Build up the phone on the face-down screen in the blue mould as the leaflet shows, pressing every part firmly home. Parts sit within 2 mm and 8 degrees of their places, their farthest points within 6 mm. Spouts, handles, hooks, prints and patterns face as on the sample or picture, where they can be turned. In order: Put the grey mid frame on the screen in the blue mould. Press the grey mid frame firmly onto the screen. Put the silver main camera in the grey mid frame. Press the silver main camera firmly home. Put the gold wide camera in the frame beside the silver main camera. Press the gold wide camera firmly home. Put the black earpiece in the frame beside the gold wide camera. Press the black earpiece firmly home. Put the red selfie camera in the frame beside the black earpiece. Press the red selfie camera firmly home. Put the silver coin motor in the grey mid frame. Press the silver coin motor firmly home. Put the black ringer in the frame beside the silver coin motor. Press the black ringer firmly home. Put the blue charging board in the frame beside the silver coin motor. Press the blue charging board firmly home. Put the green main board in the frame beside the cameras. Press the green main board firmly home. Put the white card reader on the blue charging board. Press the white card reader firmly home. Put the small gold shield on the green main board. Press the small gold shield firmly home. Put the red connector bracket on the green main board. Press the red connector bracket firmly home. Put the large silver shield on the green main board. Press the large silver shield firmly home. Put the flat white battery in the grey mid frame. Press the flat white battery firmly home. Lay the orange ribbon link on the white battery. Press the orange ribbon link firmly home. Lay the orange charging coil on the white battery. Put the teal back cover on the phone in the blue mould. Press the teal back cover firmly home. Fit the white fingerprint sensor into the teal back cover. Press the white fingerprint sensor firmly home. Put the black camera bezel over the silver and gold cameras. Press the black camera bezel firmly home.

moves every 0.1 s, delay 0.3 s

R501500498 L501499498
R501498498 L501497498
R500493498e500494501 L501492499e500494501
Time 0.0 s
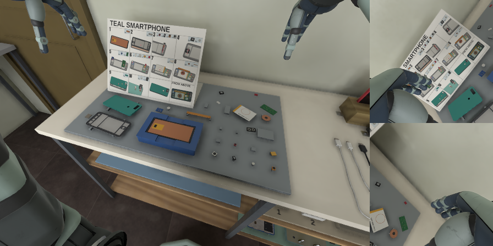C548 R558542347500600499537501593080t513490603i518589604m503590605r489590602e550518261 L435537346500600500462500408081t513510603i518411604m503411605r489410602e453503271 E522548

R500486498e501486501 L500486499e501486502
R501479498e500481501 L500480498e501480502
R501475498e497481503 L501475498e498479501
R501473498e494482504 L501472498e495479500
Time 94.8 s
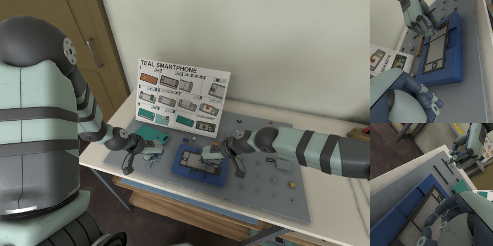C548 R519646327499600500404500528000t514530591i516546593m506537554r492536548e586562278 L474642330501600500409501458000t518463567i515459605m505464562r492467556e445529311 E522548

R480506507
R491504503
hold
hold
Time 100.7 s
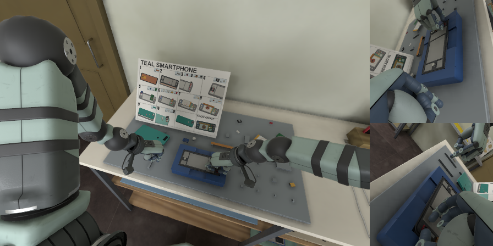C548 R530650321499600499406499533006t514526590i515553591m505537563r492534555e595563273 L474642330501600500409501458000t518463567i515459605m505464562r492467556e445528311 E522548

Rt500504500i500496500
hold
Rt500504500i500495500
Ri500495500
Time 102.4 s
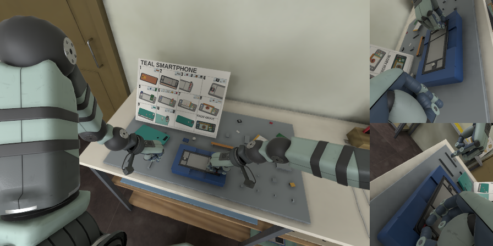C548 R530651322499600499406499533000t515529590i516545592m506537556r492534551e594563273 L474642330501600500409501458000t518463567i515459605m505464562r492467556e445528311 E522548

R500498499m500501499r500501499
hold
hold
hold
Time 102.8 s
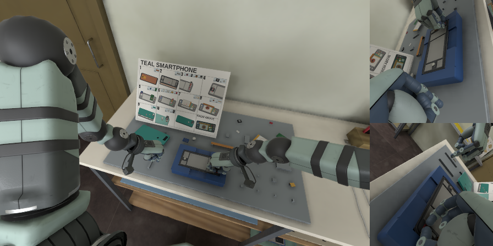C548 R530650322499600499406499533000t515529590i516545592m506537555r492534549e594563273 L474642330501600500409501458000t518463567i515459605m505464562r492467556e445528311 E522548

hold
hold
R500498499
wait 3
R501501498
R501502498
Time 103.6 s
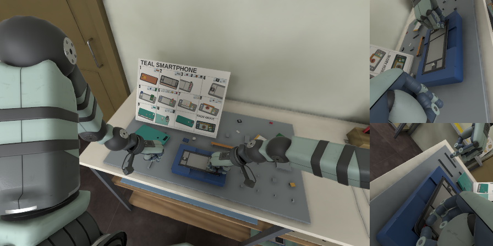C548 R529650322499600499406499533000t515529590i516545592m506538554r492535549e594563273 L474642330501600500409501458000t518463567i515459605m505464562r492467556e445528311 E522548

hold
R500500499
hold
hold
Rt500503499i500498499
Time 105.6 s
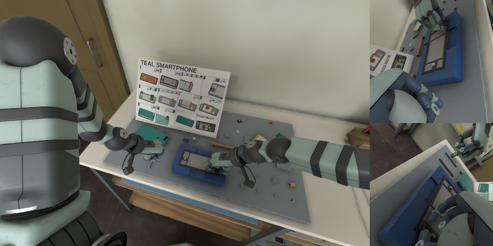C548 R530651322499600499406499533007t515525590i515552592m506537557r492534552e594563273 L475642330501600500409501458000t518463567i515459605m505464562r492467556e445528311 E522548

Rt500501500m500500503r500500502 L539503508506500488500
Rt500502500m500500504r500500503 L537507507506500488500
L528509505505500491500
Rt500502500 L518510502503500494500
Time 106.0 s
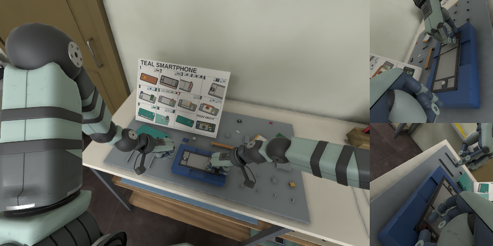C548 R530651322499600499406499533007t515525590i515552592m506537558r492534552e594563273 L488641333514599506410516459000t518463567i515459605m505464562r492467556e445531313 E522548

L508506500
hold
hold
hold
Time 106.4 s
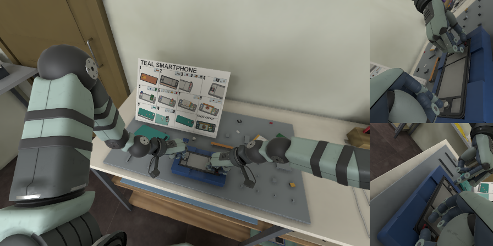C548 R530651322499600499406499533005t515526590i515552592m506537561r492534555e594563273 L499645335526596511413528460000t518463567i515459605m505464562r492467556e446542320 E522548

L500502499
Rm500500501 L500505499501501500500
L500507499
L499508498
Rt500499500 L499508498
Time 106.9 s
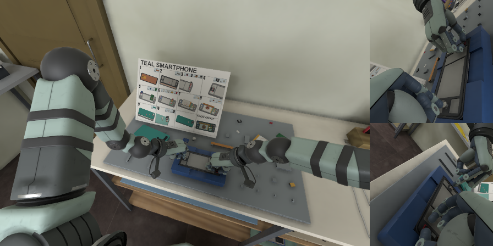C548 R530651322499600499406499533004t515527590i515552592m506537561r492534555e594563273 L499646335526596512413528460000t518463567i515459605m505464562r492467556e446543321 E522548

L499510498
Rr500500501 L499512498
L498514499
L498516499499500502500
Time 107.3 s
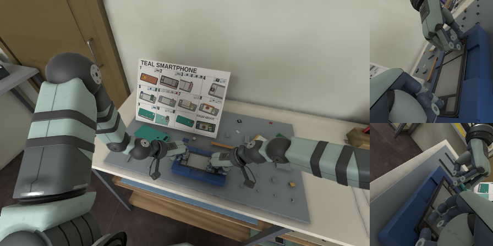C548 R530651322499600499406499533004t515527590i515552592m506537562r492534555e594563273 L500647336527595512413530461000t518463567i515460605m505464562r492467556e445546322 E522548

L497517499i499500500
hold
hold
hold
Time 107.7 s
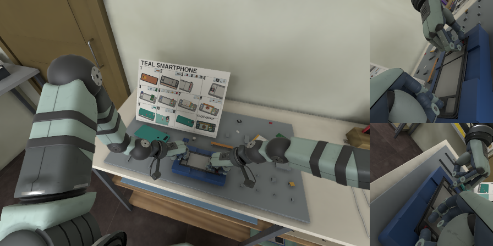C547 R530651323499600500406499533005t515526590i515552592m506537562r492534556e594564274 L500647337529595513414532461000t518463567i515460605m505464562r492467556e445548324 E522548

hold
L497512499
L497507499
L497501500i500503499
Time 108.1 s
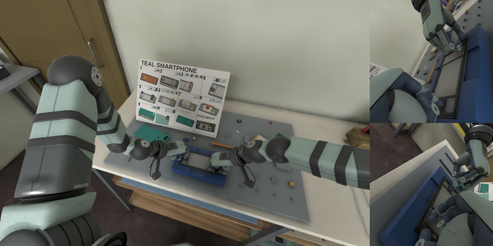C547 R530651323499600500406499533005t515526590i515552592m506537562r492534556e594564275 L500647337529595513414532461000t518463567i514458605m505464562r492467556e445548324 E522548

L497497500
L498492500i500504499
L499489500
L498491502i500501500
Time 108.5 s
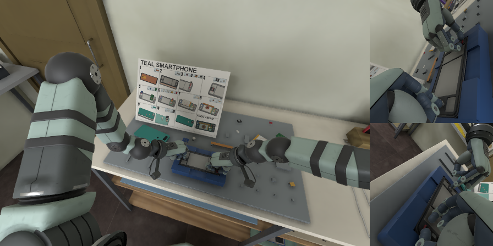C548 R530651322499600499406499533005t515527590i515552592m506537562r492534556e594563273 L499647336527596512413530461000t518463567i514458605m505464562r492467556e445546322 E522548

L497495504i500499500
L497497504
hold
Li500501500
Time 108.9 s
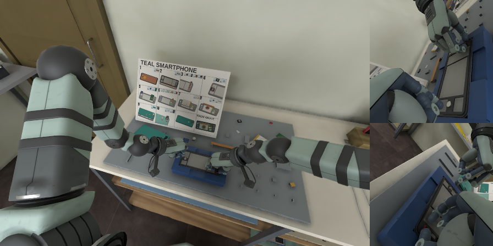C548 R530651322499600499406499533005t515526590i515552592m506537562r492534556e594563273 L499644337526596512413529461000t518463567i515461604m505464562r492467556e445542320 E522548

hold
R500498498 L501498499i500500501
R500493498 L501495499
R500486499 L500491499
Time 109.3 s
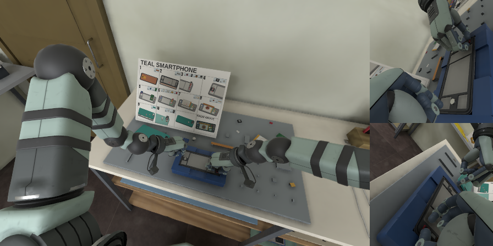C548 R530651322499600499406499533005t515526590i515552592m506537562r492534556e594563273 L498643337526596512413529461000t518463567i515460604m505464562r492467556e445541319 E522548

R500482499 L500493498
R500483498500499500500 L500497498
R500489499
hold
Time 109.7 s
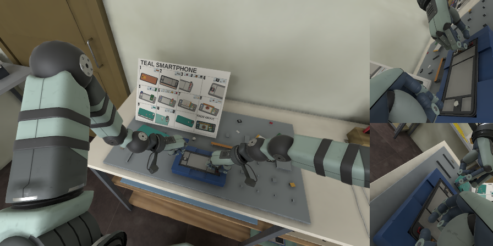C548 R529647322499600499406499533005t515526590i515552592m506537562r492534556e595561272 L498641338526596512413529461000t518463567i515461604m505464562r492467556e445540318 E522548

hold
hold
hold
hold
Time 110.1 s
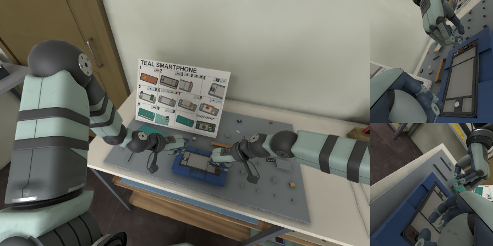C548 R530643322499600499405499532005t515526590i515552592m506537562r492534556e595558271 L498641338526596512413529461000t518463567i515461604m505464562r492467556e445539318 E522548

hold
R500500498
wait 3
B500499503
B501496514
B503492528
B505488543
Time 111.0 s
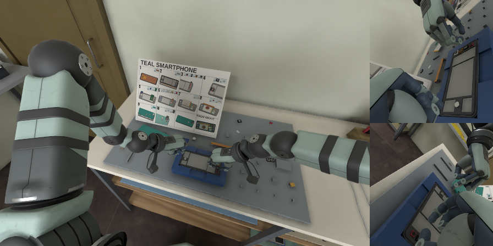C548 R529643321499600499405499532005t515526590i515552592m506537562r492534556e595558271 L498641338526596512413529461000t518463567i515461604m505464562r492467556e445539318 E522548

B506484554
B507481563
B508480570
B509480574
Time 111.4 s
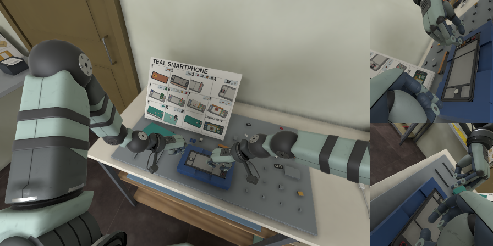C548 R530643322499600499405499532005t515526590i515552592m506537562r492534556e595558269 L498641338526596512413529461000t518463567i515461604m505464562r492467556e446539319 E522548

B509480572
B508480569
B507483561
B505486551
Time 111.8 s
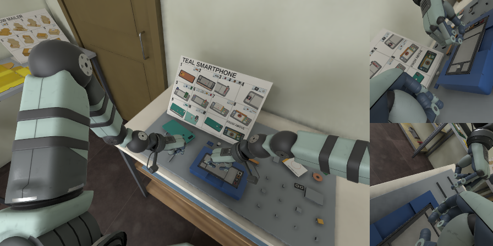C548 R529643322499600499405499532005t515526590i515552592m506537562r492534556e595558269 L498641338526596512413529461000t518463567i515461604m505464562r492467556e446539320 E522548

B504489538
B502492525
B501497511
hold
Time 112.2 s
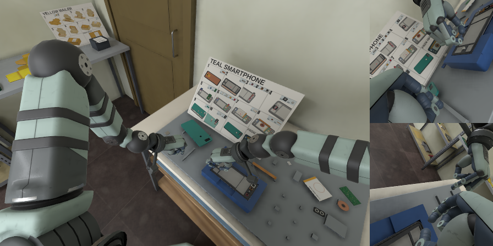C548 R529643321499600499405499532005t515526590i515552592m506537562r492534556e595558270 L498641337526596512413529461000t518463567i515461604m505464562r492467556e445539319 E522548

hold
hold
hold
hold
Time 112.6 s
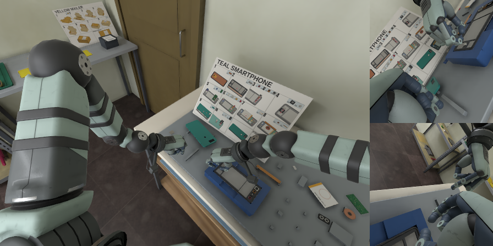C548 R529643321499600499405499532005t515526590i515552592m506537562r492534556e595558271 L498641338526596512413529461000t518463567i515461604m505464562r492467556e444539318 E522548

E498501
E482504
E452511
E418520
E392526
E383528
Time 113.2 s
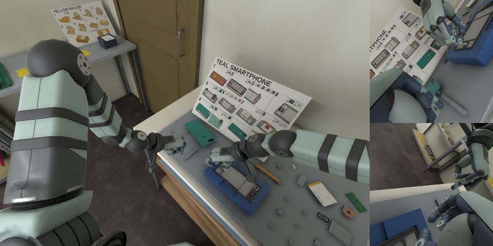C548 R528643322499600499405499531005t515526590i515552592m506537562r492534556e594558273 L496641338526596512413529459000t518463567i515461604m505464562r492467556e443539317 E521548

E393526
E421519
hold
hold
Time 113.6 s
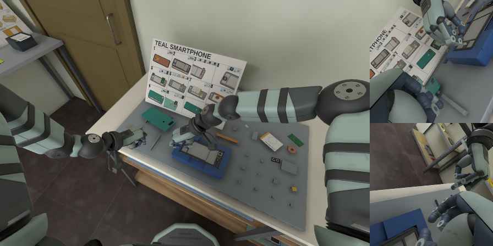C553 R497642327499600499400499498005t515526590i515552592m506537562r492534556e575556302 L462639332521596520431529433000t518463567i515461604m505464562r492467556e418537295 E502553

hold
hold
hold
hold
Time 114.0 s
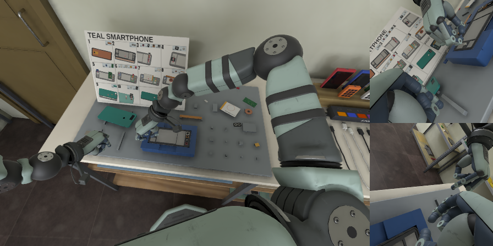C557 R466640322500600499406499465005t515526590i515552592m506537562r492534556e548555324 L431638315513596526457529414000t518463567i515461604m505464562r492467556e402536266 E483557

hold
R507496503500503500500t499498500i499503500
R514494508500506500500
R524494514500510500500t500498500
R531496520500515500500
R536497526500519500500
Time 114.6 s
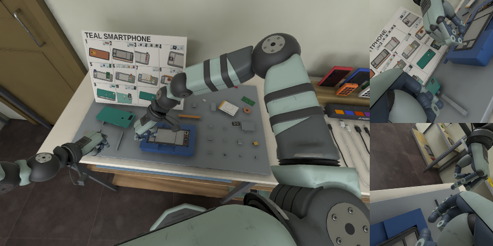C557 R466640322500600499406499466006t515526590i515553592m506537562r492534556e549555325 L431638314513596526458529414000t518463567i515461604m505464562r492467556e402536265 E482557

R538499529500521500500
R537500531500522500500e534505494
R534501530500522500500
R532502530500523499500
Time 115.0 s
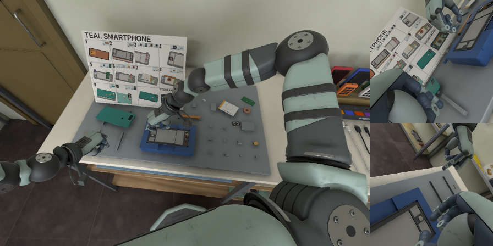C557 R476638329500600499402499483009t514524590i514555592m506537562r492534556e561553323 L431638314513596526458529414000t518463567i515461604m505464562r492467556e402536265 E482557

R531501531501523499500
R529502531501523500500
R528502531500523500500
R527503531500522500500
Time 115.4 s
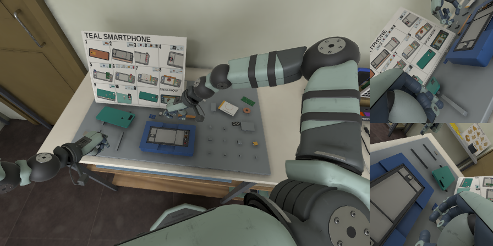C557 R492639345500600499402500520009t515524590i514555592m506537562r492534556e574555320 L430638314513596526458529414000t518463567i515461604m505464562r492467556e401536265 E482557

R526503532501522500500
R525504532501523500500e504508500
R524505533500523500500e499507502
R524506535500523500500e493507505
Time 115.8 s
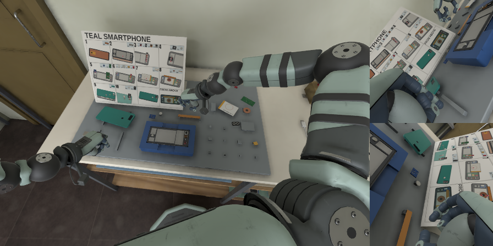C557 R504640359499600499414500552009t515524590i514555592m506537562r492534556e580556318 L430638314513596526458529414000t518463567i515461604m505464562r492467556e401536265 E482557

R524506537500522499500e491508506
R523507539501522499500
R522510540501523500500
R520512538500521500500
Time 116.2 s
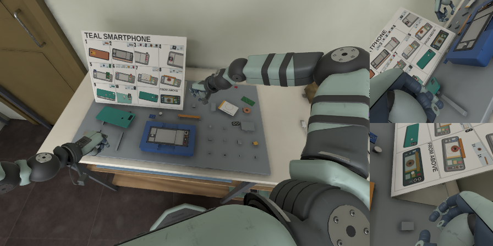C557 R515642374499600499437500578009t515524590i514555592m506537562r492534556e581558318 L430638314513596526458529414000t518463567i515461604m505464562r492467556e401536265 E482557

R516514533500517500500
R511515524501513500500
R506514514501509500500
R503508506
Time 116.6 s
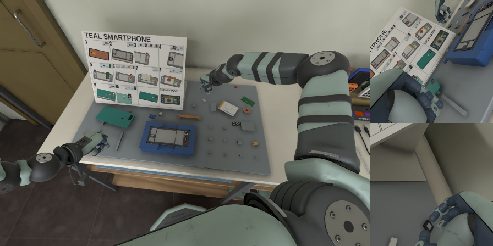C557 R525647391500600499465500594009t515524590i514555592m506537562r492534556e574563322 L430638314513596526458529414000t518463567i515461604m505464562r492467556e401536265 E482557

hold
hold
hold
hold
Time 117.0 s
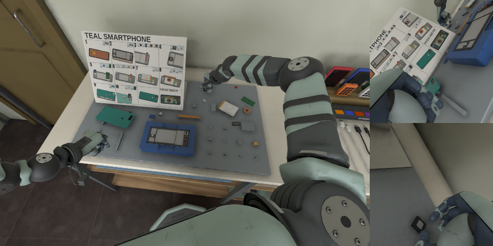C557 R528653398499600500479500598009t515524590i514555592m506537562r492534556e569568324 L430638314513596526458529414000t518463567i515461604m505464562r492467556e401536265 E482557

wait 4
R497501500
R495504500
R496505500
R499504499
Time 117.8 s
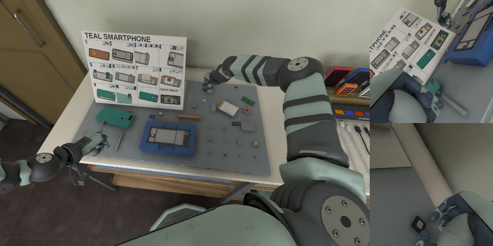C557 R528653399499600500479500598009t515524590i514555592m506537562r492534556e569568324 L430638314513596526458529414000t518463567i515461604m505464562r492467556e401536265 E482557

R500503498
hold
R500500499
hold
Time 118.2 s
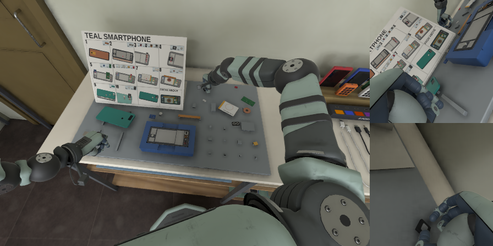C557 R526655399500600500479500598009t515524590i514555592m506537562r492534556e567570325 L430638314513596526458529414000t518463567i515461604m505464562r492467556e401536265 E482557

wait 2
Rt500503500i501496500
Rt500505500i501495500
Ri501495500
Rt500499500i500498499
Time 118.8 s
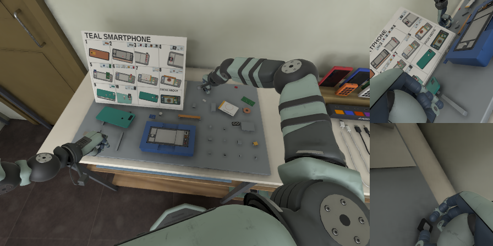C557 R526656399499600500479500598009t515524590i514555592m506537562r492534556e567570325 L430638314513596526458529414000t518463567i515461604m505464562r492467556e401536265 E482557

Rt500501499i500497498r500500499
Rt500503498i500496497m500500497r500500497
hold
Ri501496498
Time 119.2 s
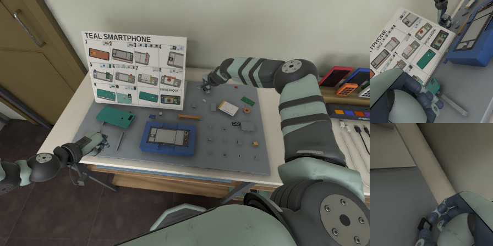C557 R526656399499600500479500598005t515526591i515552593m506537562r492534556e567570325 L430638314513596526458529414000t518463567i515461604m505464562r492467556e401536265 E482557

Rm500500497r500500498
Rr500500498
Rm500500497r500500498
R500497499 L501498500500502501500
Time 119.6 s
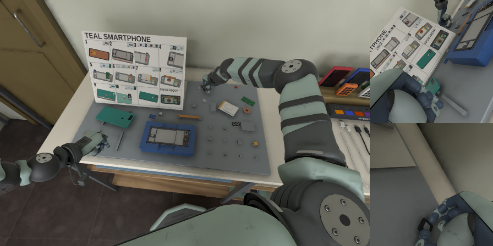C557 R526656399499600500479500598005t514526591i515551591m506537559r492534553e567570325 L430638314513596526458529414000t518463567i515461604m505464562r492467556e401536265 E482557

R500493499m500500498r500501498 L501495503499507502500
R499488495 L503493507499513504500
R497485487500501500500 L504494510498518507500
R492484477500503500500 L506495513497523508500
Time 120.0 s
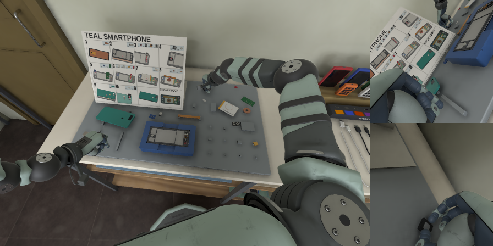C557 R526656399500600500479500598005t515526591i515551591m506537556r492534551e567570325 L430638314513596526457529414000t518463567i515461604m505464562r492467556e402536265 E482557

R486484466500504500500 L507496516497528508500
R481486458500505500500e506489497 L506497516496530508500
R477489454500506500500 L506498515496530508500
R474491452500506500500 L506499516496530507500
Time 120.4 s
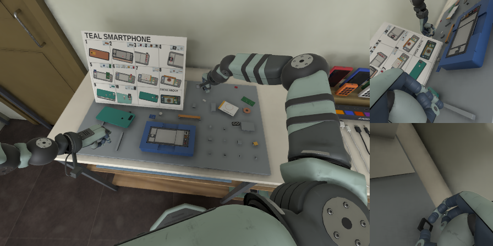C557 R524650394499600500480500598005t514526591i515551591m506537555r492535549e569565323 L432636319510597520434521428000t518463567i515461604m505464562r492467556e408532269 E482557

R471493452500507500500 L506500516495530506500
R470494454499507500500 L506501516495529505500
R468495455499507500500 L506501514495526504500
R467496456499507500500 L505502511496521503500
